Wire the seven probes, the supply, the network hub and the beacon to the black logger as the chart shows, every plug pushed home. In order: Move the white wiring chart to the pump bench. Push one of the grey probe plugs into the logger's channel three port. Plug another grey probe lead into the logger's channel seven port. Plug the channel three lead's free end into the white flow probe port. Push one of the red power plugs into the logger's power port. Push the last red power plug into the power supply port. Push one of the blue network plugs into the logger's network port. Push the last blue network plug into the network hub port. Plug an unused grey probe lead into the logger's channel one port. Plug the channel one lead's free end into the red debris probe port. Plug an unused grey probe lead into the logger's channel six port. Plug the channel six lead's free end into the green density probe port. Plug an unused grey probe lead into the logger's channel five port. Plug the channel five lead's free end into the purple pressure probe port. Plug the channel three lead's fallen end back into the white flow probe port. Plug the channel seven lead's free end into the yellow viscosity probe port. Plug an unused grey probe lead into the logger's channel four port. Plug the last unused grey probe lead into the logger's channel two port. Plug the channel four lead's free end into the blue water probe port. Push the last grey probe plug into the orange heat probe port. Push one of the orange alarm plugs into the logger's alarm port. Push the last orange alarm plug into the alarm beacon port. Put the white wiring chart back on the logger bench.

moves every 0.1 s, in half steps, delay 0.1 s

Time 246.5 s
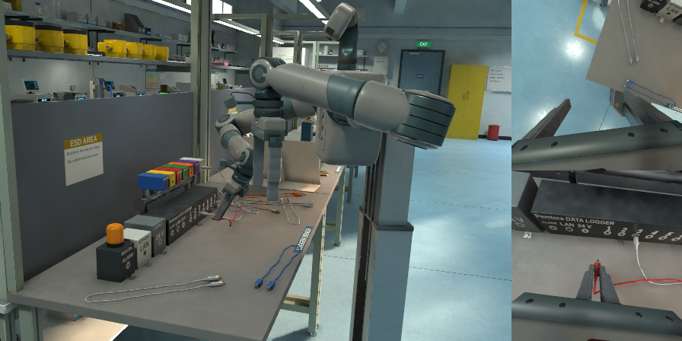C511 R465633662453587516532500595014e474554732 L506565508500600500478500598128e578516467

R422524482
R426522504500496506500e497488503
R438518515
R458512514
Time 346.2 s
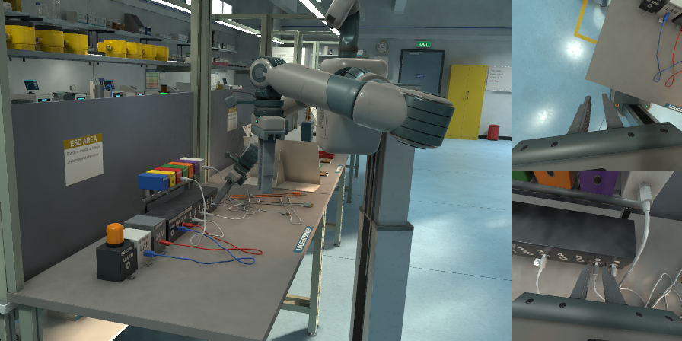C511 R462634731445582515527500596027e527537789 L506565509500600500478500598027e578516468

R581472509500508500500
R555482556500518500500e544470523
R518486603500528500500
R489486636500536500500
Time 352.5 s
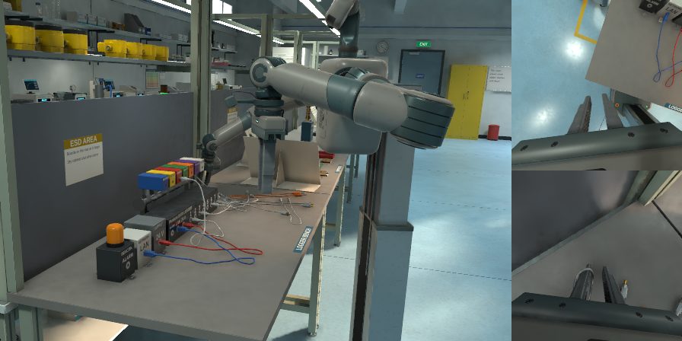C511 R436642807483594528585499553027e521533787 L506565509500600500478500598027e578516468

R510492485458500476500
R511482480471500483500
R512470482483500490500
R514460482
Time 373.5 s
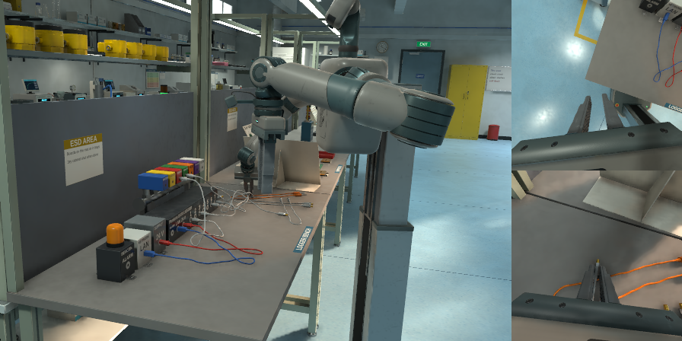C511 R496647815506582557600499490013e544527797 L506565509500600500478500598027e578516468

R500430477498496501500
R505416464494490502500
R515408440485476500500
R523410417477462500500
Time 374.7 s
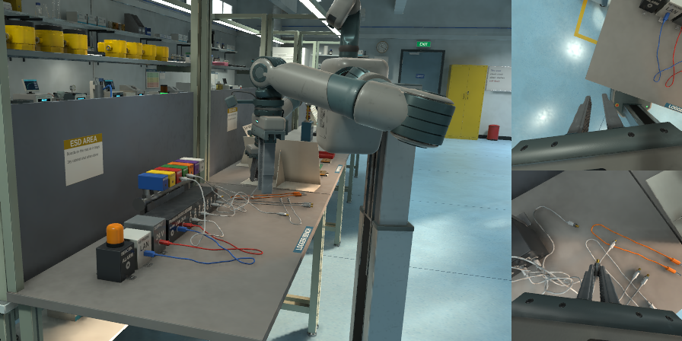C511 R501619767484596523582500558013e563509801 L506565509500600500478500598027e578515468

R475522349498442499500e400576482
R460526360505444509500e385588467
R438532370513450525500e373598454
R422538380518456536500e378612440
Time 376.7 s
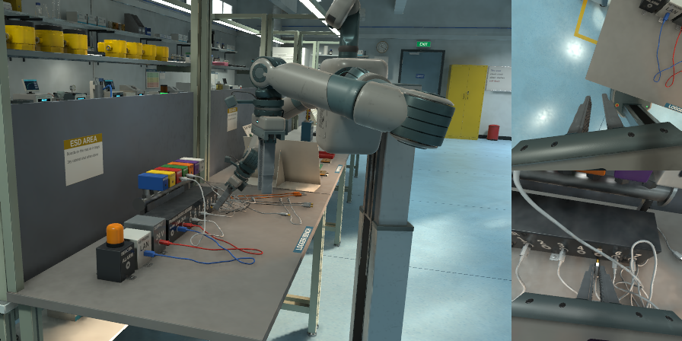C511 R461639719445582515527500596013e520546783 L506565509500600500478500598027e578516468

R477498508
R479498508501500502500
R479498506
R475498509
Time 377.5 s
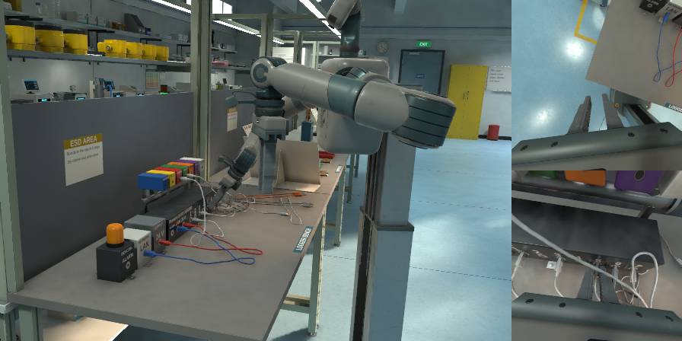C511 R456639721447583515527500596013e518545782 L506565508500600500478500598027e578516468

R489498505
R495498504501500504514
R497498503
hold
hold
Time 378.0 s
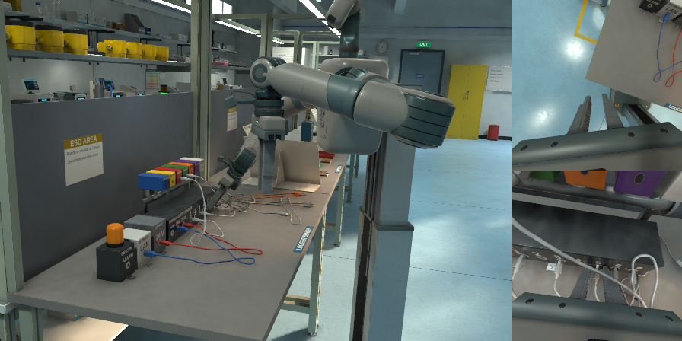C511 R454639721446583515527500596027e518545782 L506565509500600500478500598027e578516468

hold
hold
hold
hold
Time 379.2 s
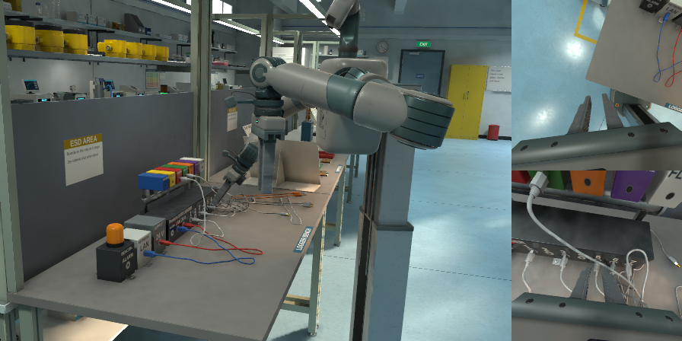C511 R462632719447584514527500596027e520542784 L506565509500600500478500598027e578516468

R615454481489504461500e512460520
R596454501490508463500e516452522
R551452536490516470500e529434531
R509452570491526475500e545430537
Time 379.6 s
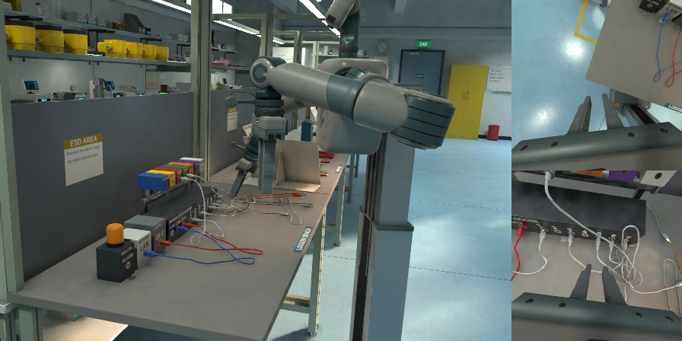C511 R481623716465593510529500596027e523536788 L506565509500600500478500598027e578516468

R479452599493534481500
R473456615494540485500
R492462622495546491500
R518468626496552495500
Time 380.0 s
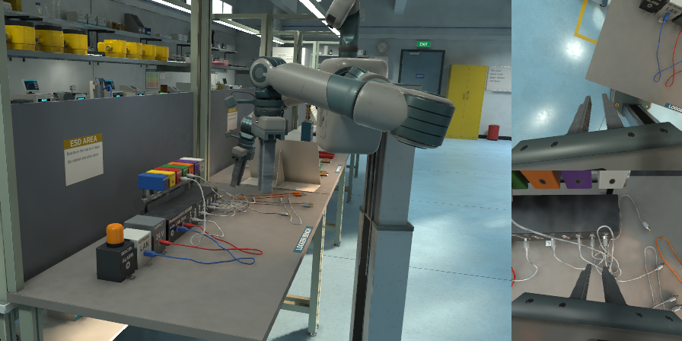C511 R480615731480597511546500589027e533523795 L506565509500600500478500598027e578516468

R547474628498556499500
R568482627500560500500
R575494623507560504500
R571508615515558510500
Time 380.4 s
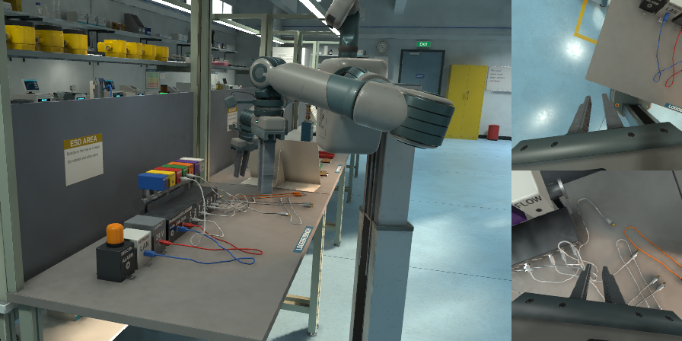C511 R486610754486598514573500568027e551514800 L506565509500600500478500598027e578516468

R561530608529552515500
R552546600540546518500
R542560586546540518500
R534562572546534517500
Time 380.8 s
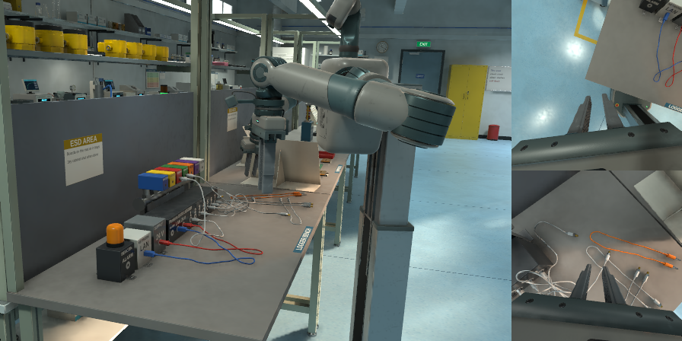C511 R497615774487593533592499539027e561510801 L506565509500600500478500598027e578516468

R523558546534522511500
R512548522521512507500
R506530507
R502514501
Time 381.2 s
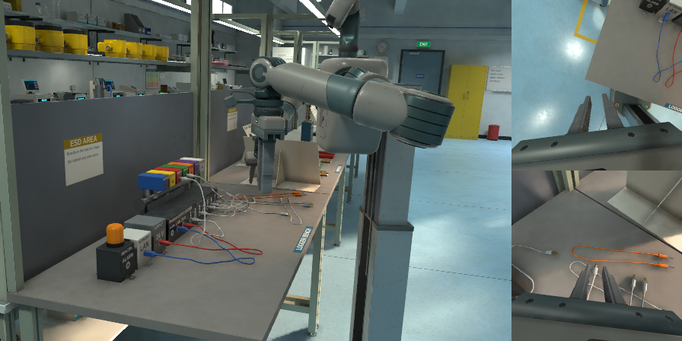C511 R502625784487583555597500524027e553518800 L506565509500600500478500598027e578516468

hold
hold
hold
R499516504496502499503
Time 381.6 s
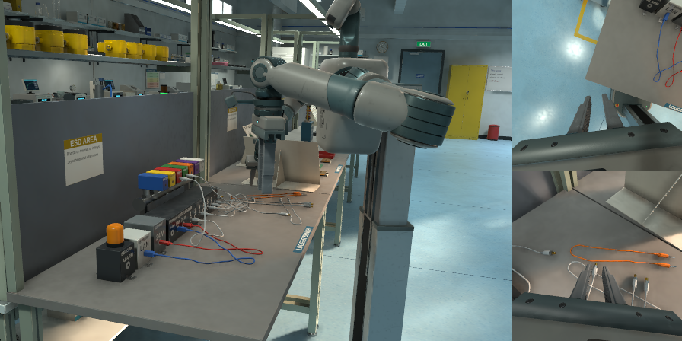C511 R502627784487582556597500523027e552520800 L506565509500600500478500598027e578516468

R496534509489504497496
R496556516482508496500
R495568520481508497500
R496566516482508496500e482508496
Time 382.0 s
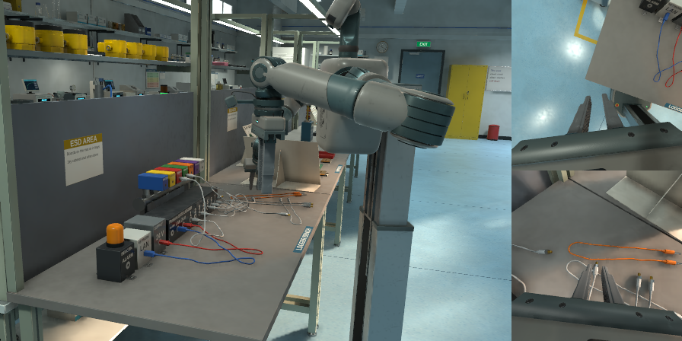C511 R501634786490586550598500520023e551520800 L506565509500600500478500598027e578516468

R499554511
R499542504494502500500
R502536499
R504522499
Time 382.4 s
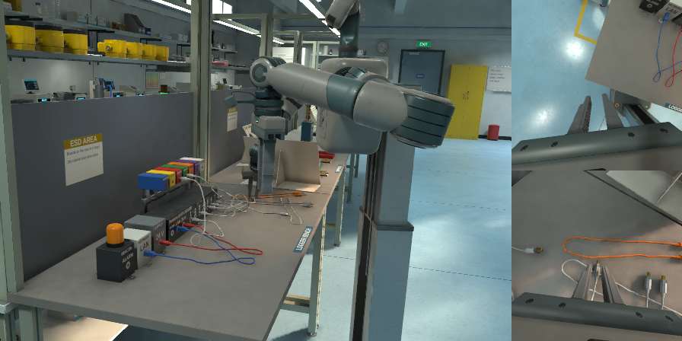C511 R500644788492589545598500517023e548523799 L506565509500600500478500598027e578516468

hold
hold
hold
R500498500500500500477
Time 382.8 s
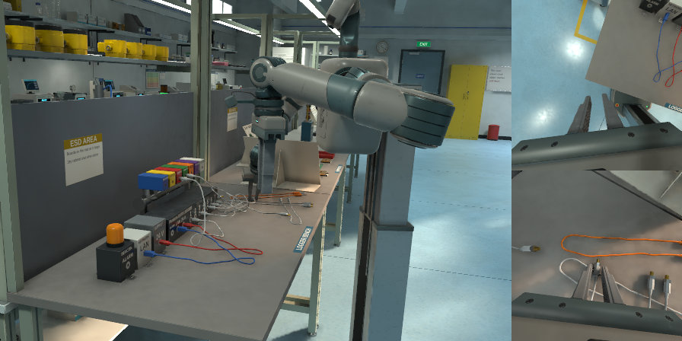C511 R501646788492589544598500517023e547524798 L506565509500600500478500598027e578516468

hold
hold
hold
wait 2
R503480495
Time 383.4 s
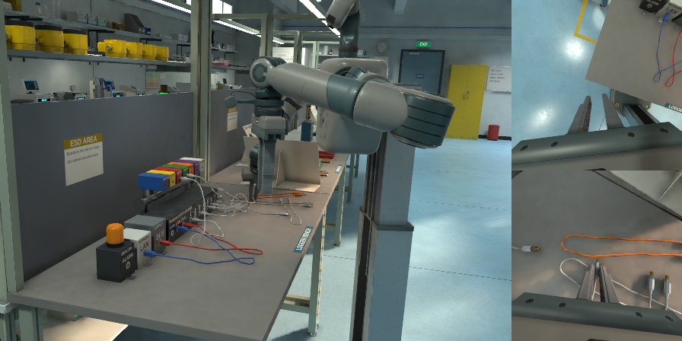C511 R501646788492589544598500517013e547524798 L506565509500600500478500598027e578516468

R503456489
R501430479500496500500
R492414471502488501500
R473404454502472501500
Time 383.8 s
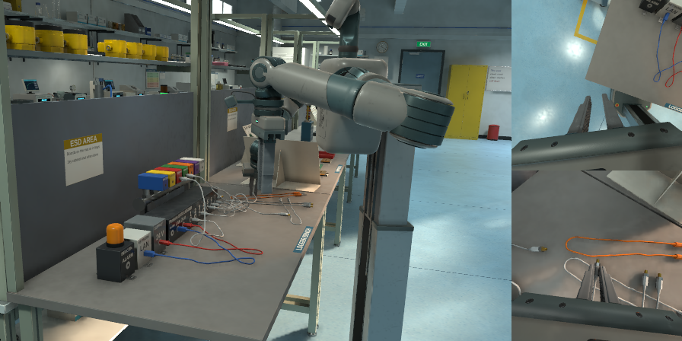C511 R500638785492589544598500519013e550521799 L506565509500600500478500598027e578516468

R454400438504456501500
R435402420507440502500
R423408409507430504500
R418416396505428505500
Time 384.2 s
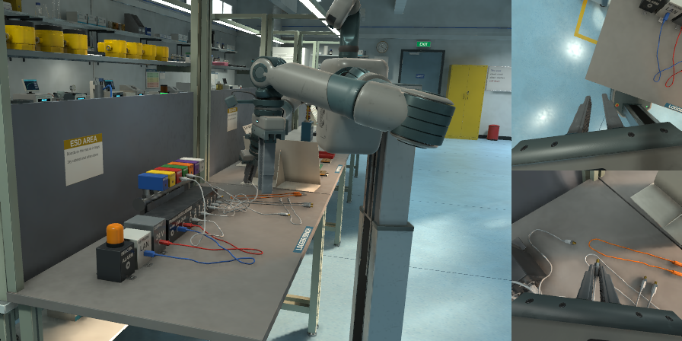C511 R492621773478588542589500546013e553517800 L506565509500600500478500598027e578516468

R418424388505432505500
R417434379506436507500
R420444375506440507500e425520483
R421450370505442509500
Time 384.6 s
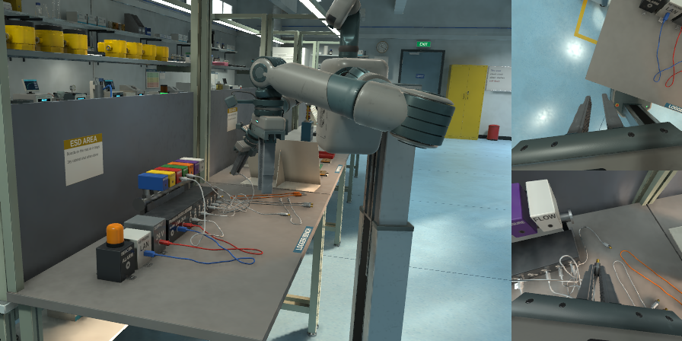C511 R477607753460586532562500578013e547518799 L506565509500600500478500598027e578516468

R422452372503444510500
R425464392502452508500
R427478422502464506500
R437494459501478504500
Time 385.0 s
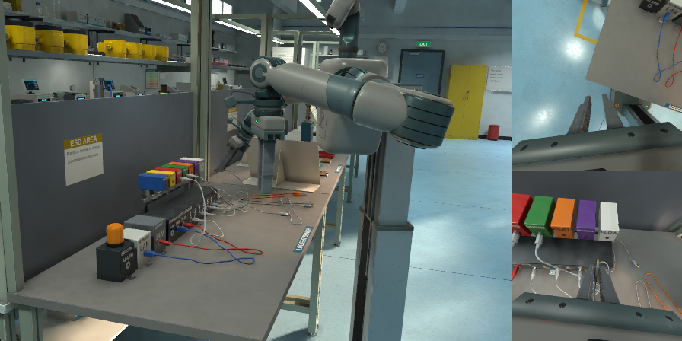C511 R462600732447583519534500594013e532522795 L506565509500600500478500598027e578516468

R449502487
R469504500
hold
hold
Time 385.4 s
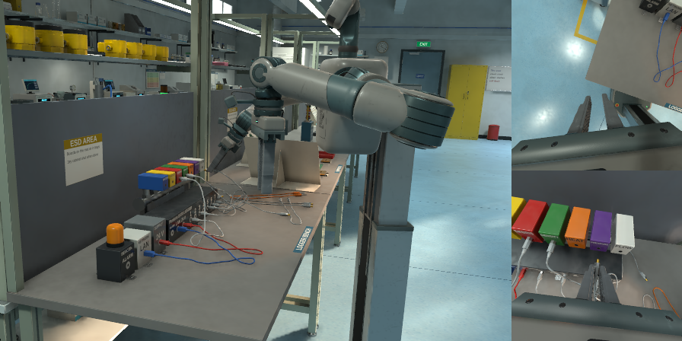C511 R453600728445582516527500596013e526524792 L506565509500600500478500598027e578516468

hold
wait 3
R503500503
hold
hold
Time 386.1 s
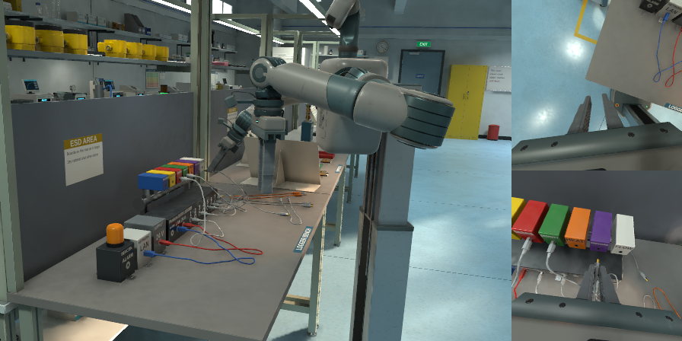C511 R453600728445582516527500596013e526524792 L506565509500600500478500598027e578516468

hold
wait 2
R486498504
R474498505
R464498506e482492495
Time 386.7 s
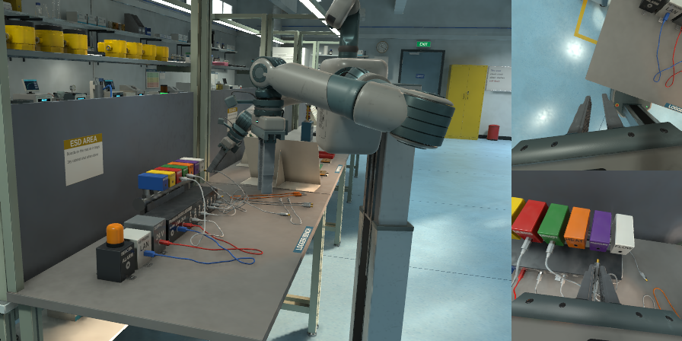C511 R453601729445582516527500596013e526524792 L506565509500600500478500598027e578516468

R467498507
R473498507
R479498506
R481498507
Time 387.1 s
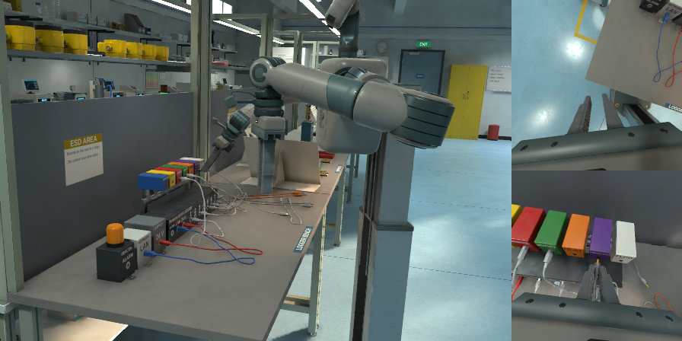C511 R447601730445582516527500596013e523523791 L506565509500600500478500598027e578516468

R481498505
R477496508
R477498508
R479498508
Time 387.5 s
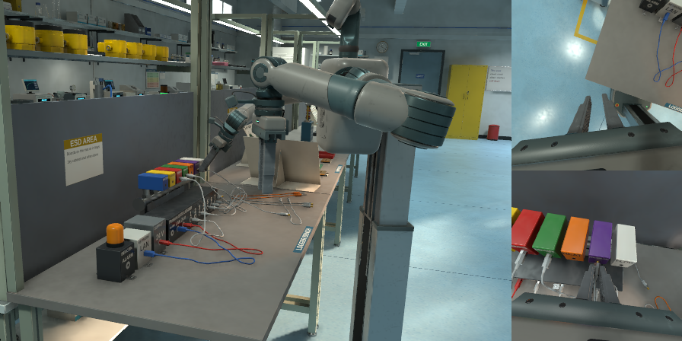C511 R444601731446583515527500596013e522523790 L506565509500600500478500598027e578516468

hold
hold
R491498505
R495498504499500504515
R497498503499500504514
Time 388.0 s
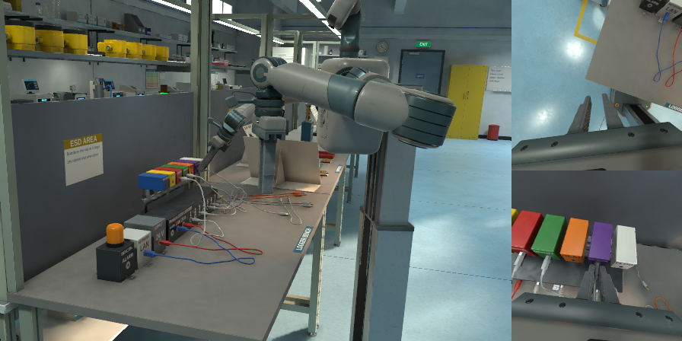C511 R443601731446583515527500596013e522523790 L506565509500600500478500598027e578515468

R501500502
hold
hold
hold
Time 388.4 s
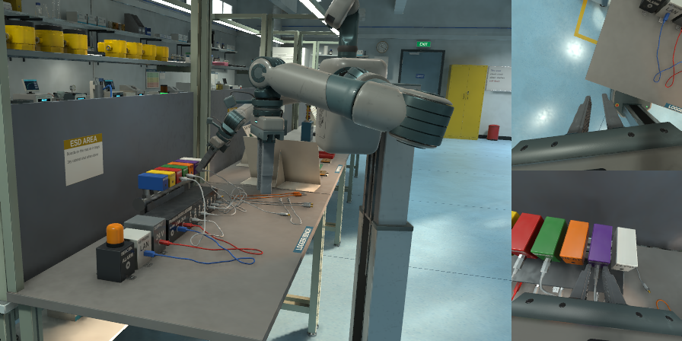C511 R442601731445582515527501596027e522523791 L505565509500600500478500598027e578516468

hold
hold
hold
R512482499
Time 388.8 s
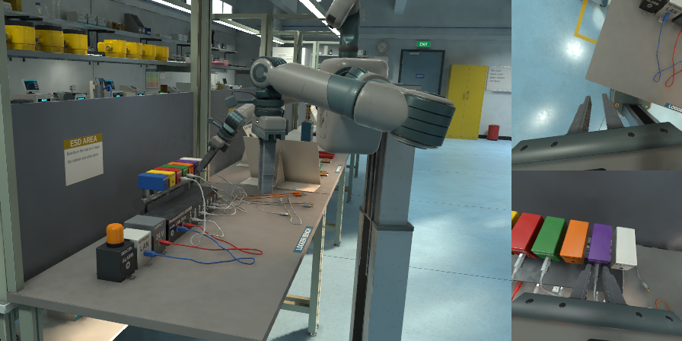C511 R442601731445582515527501596027e522523791 L506565509500600500478500598027e578516468

R526466495
R545450490
R556450487499502498500
R562466498499512496500
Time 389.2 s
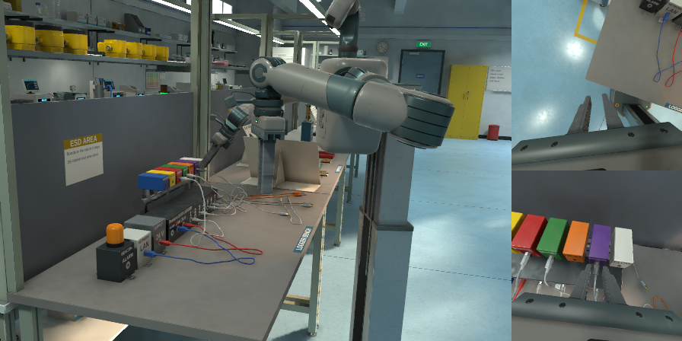C511 R446596730445582515527501596027e524521792 L506565509500600500478500598027e578516468

R559488513498528492500
R541512536497548488500
R519528555494562485500e472506487
R506536567491570484500e472504487
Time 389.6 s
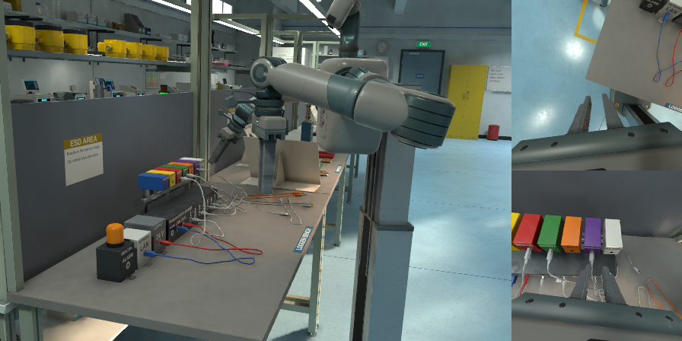C511 R456592732451584522541501591027e526520792 L506565509500600500478500598027e578516468

R502536570488574485500e478502489
R506534567486574487500
R506534567487574489500
R505534565485574490500
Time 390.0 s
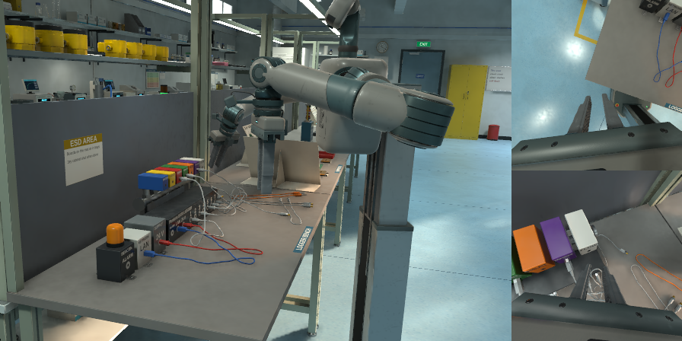C511 R456599744472590533577501564027e522521791 L506565509500600500478500598027e578516468

R503534563483574492500
R502534560482574495500
R502534560482574496500
R500534560481574499500
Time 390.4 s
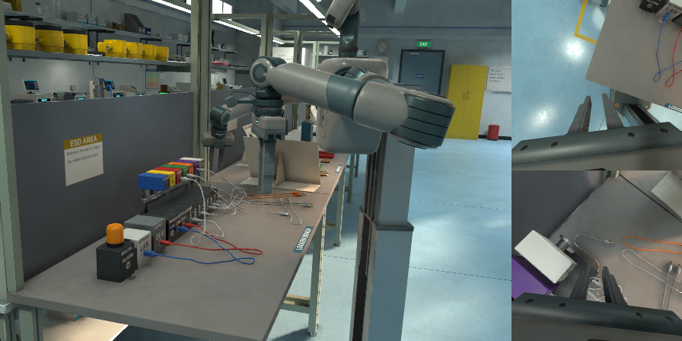C511 R457606755493595532598500522027e522523790 L506565509500600500478500598027e578516468

R500534560482574501500e512502505
R497534559483572505500e514498506
R497532557483572507500
R494532555484572509500
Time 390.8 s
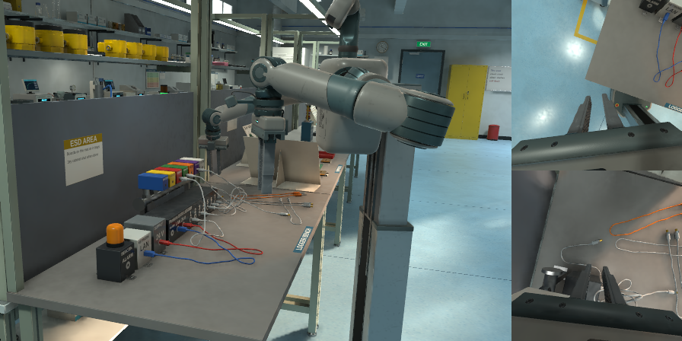C511 R456612766506598521597499476027e524523791 L506565509500600500478500598027e578516468

R493532558484574511500
R491532558485574512500
R491534558487572514500
R491534552489566513500
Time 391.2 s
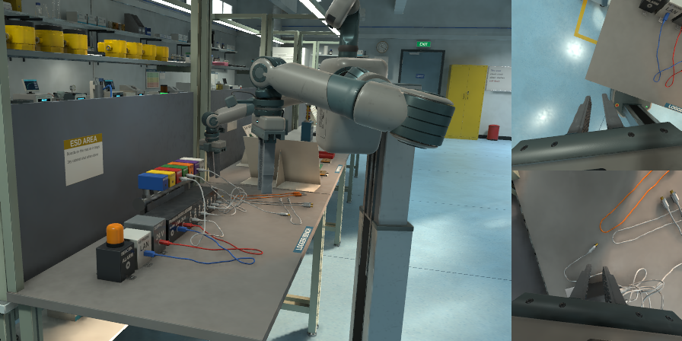C511 R455618776507599507576499435027e528524793 L506565509500600500478500598027e578516468

R492536546493556512500
R494538533496538509500
R498538517498520507500
R500526506
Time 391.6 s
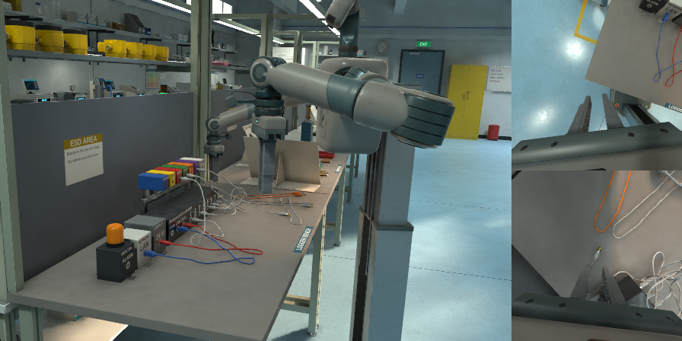C511 R453625785502600500547499412027e531526793 L506565509500600500478500598027e578516468

R502512501501502502500
hold
hold
hold
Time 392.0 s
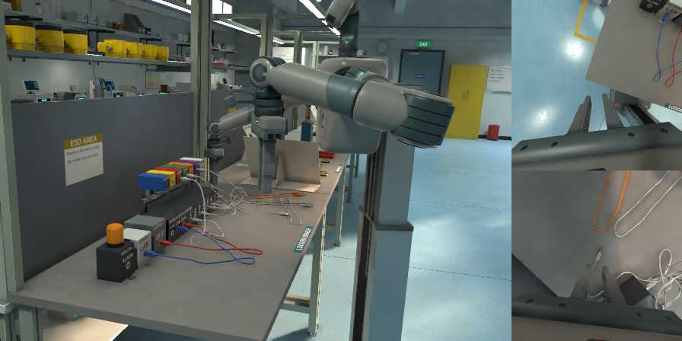C511 R453629786500600500544500410027e531527793 L506565509500600500478500598027e578516468

hold
hold
R499496498
hold
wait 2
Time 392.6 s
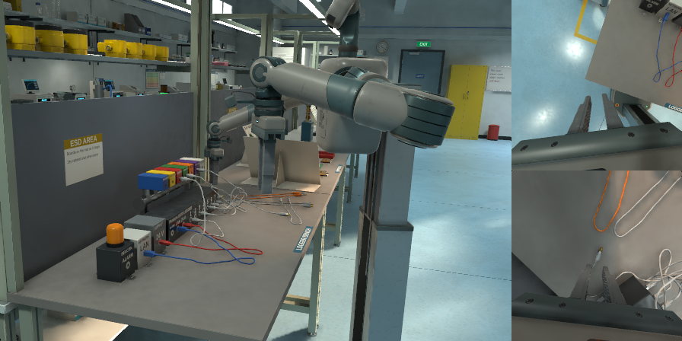C511 R453629785500600500545500410027e531527793 L506565509500600500478500598027e578516468

R504508501504504493500
R509518504508510483500
R516536504512516470500e430526465
R520546505516522458500e407540447
R520550505518522454500
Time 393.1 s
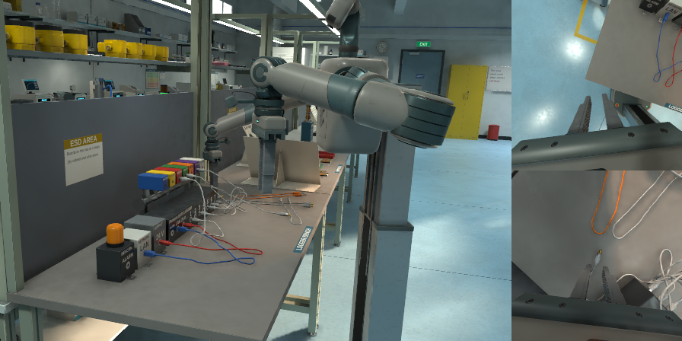C511 R454632786509600503540499408027e525530790 L506565509500600500478500598027e578516468

R520546505517522456500
R516540504512516468500
R513538501507510479500
R508536500
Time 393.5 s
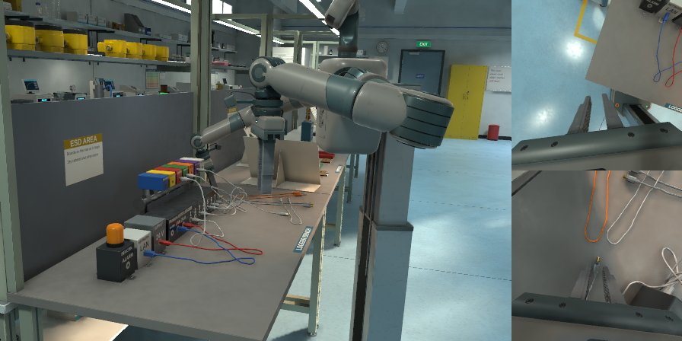C511 R457641787536593509527499404027e509539779 L505565509500600500478500598027e578516468

R506534500
R502522501502500499500
R500510500502500499473
hold
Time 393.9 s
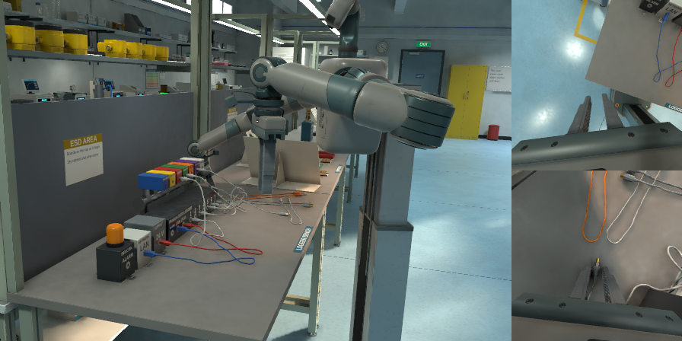C511 R458647787540591509525499403027e505544774 L506565509500600500478500598027e578516468

hold
hold
hold
hold
R498480499
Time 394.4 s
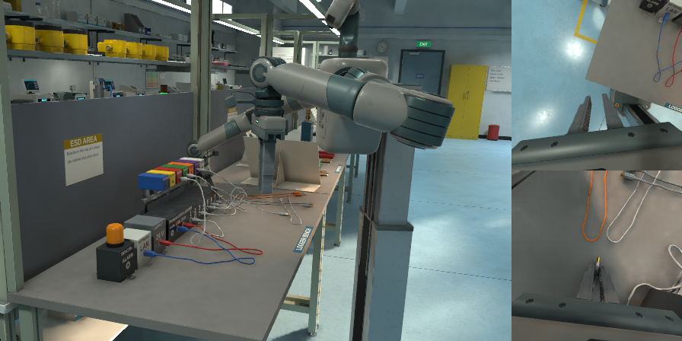C511 R458647787540591510525500403013e505544773 L506565509500600500478500598027e578516468

R493458498
R489434497499496502500
R492424494499490504500
R504424493498476507500
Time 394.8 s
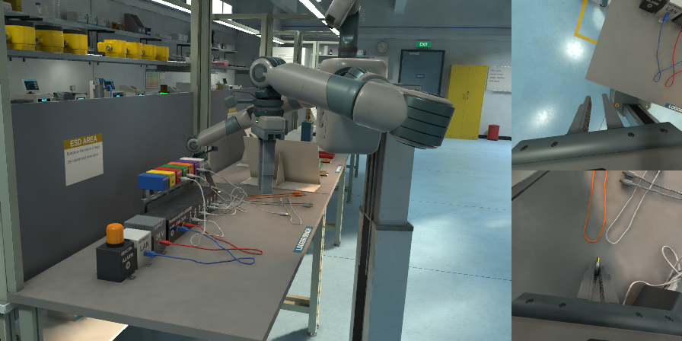C511 R456640786539591511527500404013e505541775 L506565509500600500478500598027e578516468

R518430491495462512500
R532442489492446515500e575446561
R540450487488436516500e585446560
R545456484484430517500e592450556
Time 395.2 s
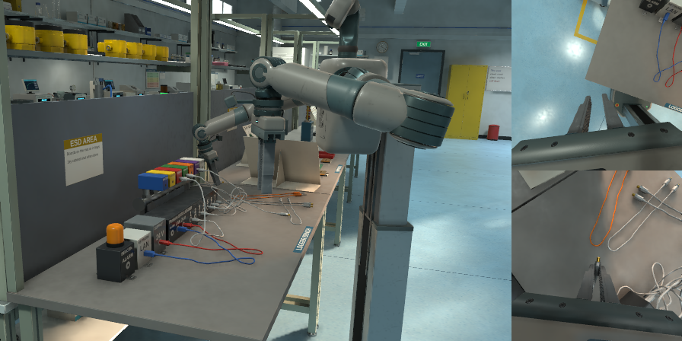C511 R459628785528595517551501414013e515531785 L506565509500600500478500598027e578516468

R545458482483428515500e590454548
R542458478483428513500
R536460474482428511500
R530462467483428507500
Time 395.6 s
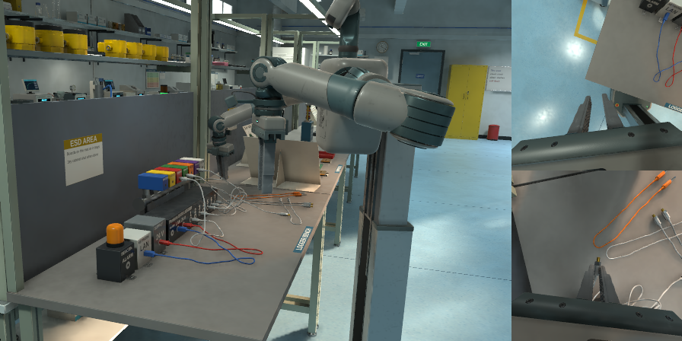C511 R467620781511598517583500445013e532523794 L506565509500600500478500598027e578516468

R527464462486426504500
R521466455488426503500
R514470453490426501500
R508472446494426500500
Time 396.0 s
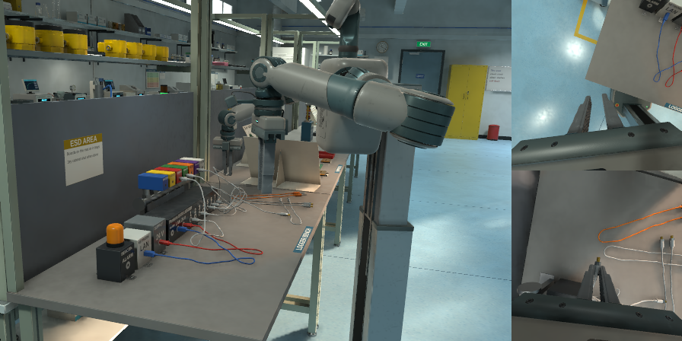C511 R471614774501599511599500488013e542517798 L506565509500600500478500598027e578516468

R503474443496424499500
R498474438498424501500
R493476438500424500500
R493476436500424500500
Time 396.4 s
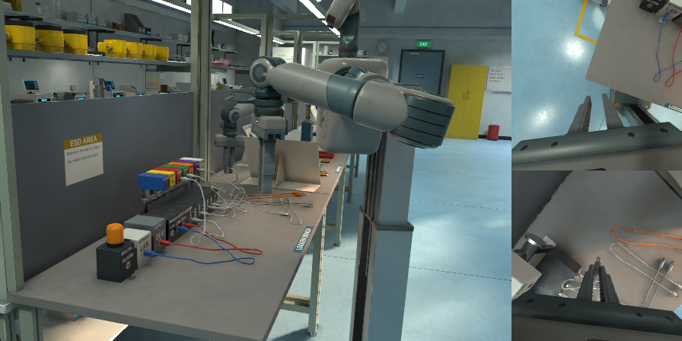C511 R471610764496600509594500535013e544516799 L506565509500600500478500598027e578516468

R492478434500424500500
R492478434500424500500e473502493
R492478434501426502500e471500491
R489476437501428502500e471500491
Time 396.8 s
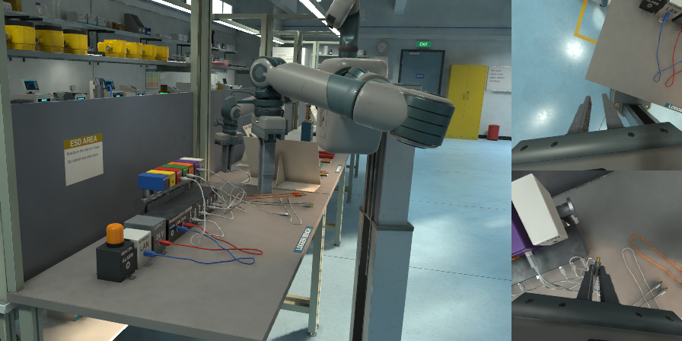C511 R469606752493600507567500574013e540517798 L506565509500600500478500598027e578516468

R486478442501432502500e468502490
R472484460500446500500
R461488478500462500500
R453494496500480500500
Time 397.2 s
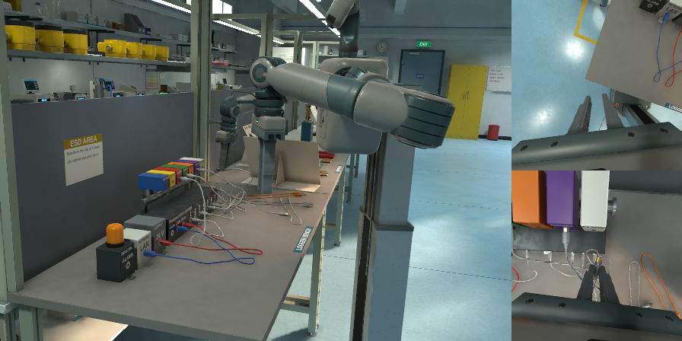C511 R465603743490599504533500594013e535517796 L506565509500600500478500598027e578516468

R456496506
R471498508501498502500
hold
hold
